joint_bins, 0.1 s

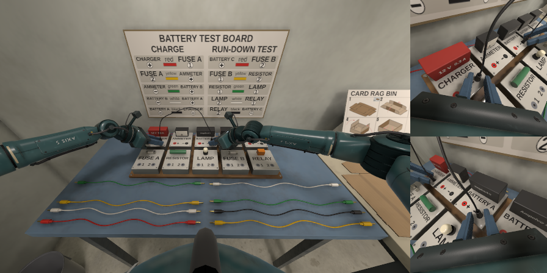R joints 81 35 -97 90 -108 27 14, 596 -37 65, 50 59 -63, 76 -65 -1, 24. L joints 80 55 -94 86 -66 32 -38, 598 214 65, 48 -60 -65, -78 -63 1, 24. Torso joints 349. Base. Head 0 38. Camera 116 0 470, 79 0 -62, 0 -100 0

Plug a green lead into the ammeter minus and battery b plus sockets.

129 130 128 130 128 129 128 57 129 130 128 130 128 129 128 56 128 128 128 128 128 128
